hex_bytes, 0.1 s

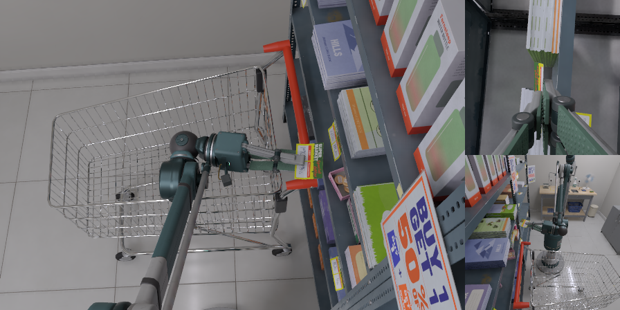R 98 1127 501, 98 -5 -19, 4 100 -5, 0. Camera 2381, -6 91 42, 100 6 0

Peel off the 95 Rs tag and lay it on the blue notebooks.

7057607A87B67E97DDFFF
